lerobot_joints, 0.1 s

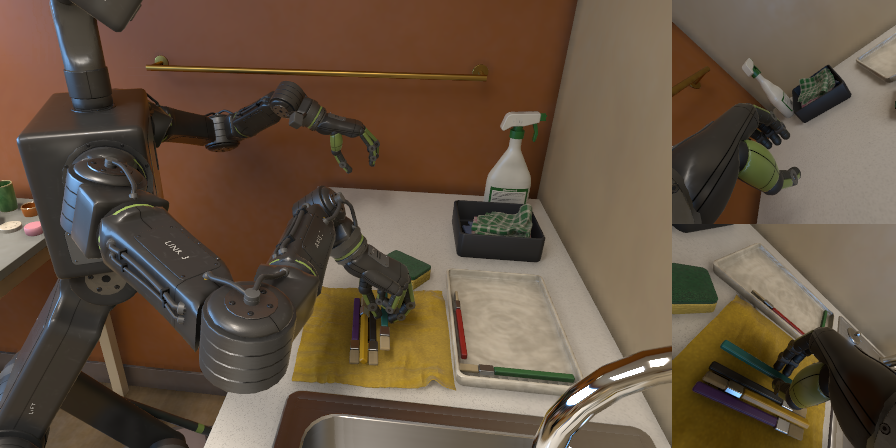R joints 71 64 -79 129 42 -88 87, 444 -269 955, 2 0 -100, 92 -38 2, 8, tips 16 37 123, 24 60 125, 7 60 124, -10 42 56, -22 42 51. L joints 58 44 -47 118 39 -74 40, 543 139 1067, 33 -10 -94, -89 29 -35, 41, tips 15 -19 124, 21 -75 125, 4 -75 125, -13 -76 122, -28 -77 109. Torso joints 439. Base. Camera 156 -904 1483, 27 85 -46, 95 -30 0
{"right_j1.pos": 71.1, "right_j2.pos": 64.1, "right_j3.pos": -78.7, "right_j4.pos": 128.7, "right_j5.pos": 42.0, "right_j6.pos": -88.0, "right_j7.pos": 86.8, "right_grip.pos": 9, "right_thumb_x.pos": 15.7, "right_thumb_y.pos": 36.9, "right_thumb_z.pos": 122.7, "right_index_x.pos": 23.6, "right_index_y.pos": 60.1, "right_index_z.pos": 124.7, "right_middle_x.pos": 6.5, "right_middle_y.pos": 60.3, "right_middle_z.pos": 124.2, "right_ring_x.pos": -10.2, "right_ring_y.pos": 41.9, "right_ring_z.pos": 56.2, "right_little_x.pos": -21.7, "right_little_y.pos": 41.5, "right_little_z.pos": 50.8, "left_j1.pos": 58.2, "left_j2.pos": 43.7, "left_j3.pos": -46.5, "left_j4.pos": 118.2, "left_j5.pos": 39.5, "left_j6.pos": -73.9, "left_j7.pos": 40.3, "left_grip.pos": 42, "left_thumb_x.pos": 14.5, "left_thumb_y.pos": -19.1, "left_thumb_z.pos": 124.1, "left_index_x.pos": 21.2, "left_index_y.pos": -75.0, "left_index_z.pos": 125.3, "left_middle_x.pos": 3.7, "left_middle_y.pos": -74.8, "left_middle_z.pos": 125.2, "left_ring_x.pos": -12.6, "left_ring_y.pos": -76.0, "left_ring_z.pos": 121.9, "left_little_x.pos": -27.6, "left_little_y.pos": -77.4, "left_little_z.pos": 109.2, "t1.pos": 438.5, "forward.pos": 0.0, "left.pos": 0.0, "turn_left.pos": 0.0}

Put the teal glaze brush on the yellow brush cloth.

{"right_j1.pos": 71.0, "right_j2.pos": 64.7, "right_j3.pos": -80.6, "right_j4.pos": 131.3, "right_j5.pos": 40.9, "right_j6.pos": -88.6, "right_j7.pos": 89.2, "right_grip.pos": 0, "right_thumb_x.pos": 16.0, "right_thumb_y.pos": 42.2, "right_thumb_z.pos": 121.0, "right_index_x.pos": 23.2, "right_index_y.pos": 56.8, "right_index_z.pos": 123.7, "right_middle_x.pos": 6.3, "right_middle_y.pos": 57.9, "right_middle_z.pos": 123.1, "right_ring_x.pos": -10.4, "right_ring_y.pos": 42.1, "right_ring_z.pos": 56.1, "right_little_x.pos": -21.0, "right_little_y.pos": 40.8, "right_little_z.pos": 51.5, "left_j1.pos": 58.1, "left_j2.pos": 43.7, "left_j3.pos": -46.6, "left_j4.pos": 118.2, "left_j5.pos": 39.3, "left_j6.pos": -73.7, "left_j7.pos": 40.3, "left_grip.pos": 43, "left_thumb_x.pos": 14.7, "left_thumb_y.pos": -18.9, "left_thumb_z.pos": 124.1, "left_index_x.pos": 21.2, "left_index_y.pos": -75.0, "left_index_z.pos": 125.2, "left_middle_x.pos": 3.7, "left_middle_y.pos": -74.9, "left_middle_z.pos": 125.2, "left_ring_x.pos": -12.6, "left_ring_y.pos": -76.0, "left_ring_z.pos": 121.8, "left_little_x.pos": -27.6, "left_little_y.pos": -77.3, "left_little_z.pos": 109.2, "t1.pos": 439.9, "forward.pos": -0.2, "left.pos": 0.0, "turn_left.pos": 0.0}
